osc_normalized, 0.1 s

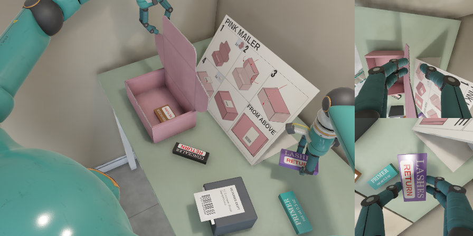R 566 -338 102, 0 0 -100, 96 27 0, 45, tips 0 -31 145, 12 31 146, -12 31 146. L 701 252 247, 19 -11 -97, 86 -45 22, 24, tips 0 21 146, 12 -20 146, -12 -20 146. Base. Camera 54 -279 763, 52 37 -77, 57 -82 -1

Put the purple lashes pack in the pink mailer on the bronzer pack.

[-0.106, 0.086, 0.037, -0.002, -0.005, 0.081, 0.53, 0.000, 0.000, 0.000, 0.000, 0.000, 0.000, 0.000, 0.000, 0.000, 0.000, 0.000, 0.000, 0.000, 0.000, 0.000, 0.62, 0.000, 0.000, 0.000, 0.000, 0.000, 0.000, 0.000, 0.000, 0.000, 0.000, 0.000, 0.000]
